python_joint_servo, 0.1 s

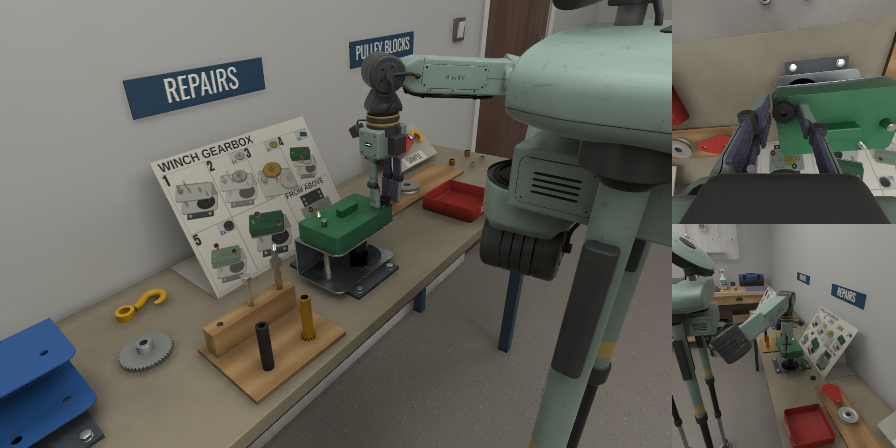R joints 82 113 -61 127 -54 97 59, 536 -49 162, 0 0 -100, 9 100 0, 36. Torso joints 572. Base. Camera 37 610 536, 62 -63 -47, -73 -68 -5
arm.servo_j([1.431, 1.969, -1.068, 2.224, -0.948, 1.690, 1.025])
arm.gripper.move(0.036)
torso.move(0.572)
base.move(0.000, 0.000, 0.000)

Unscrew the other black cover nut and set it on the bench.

arm.servo_j([1.436, 1.976, -1.071, 2.224, -0.944, 1.681, 1.507])
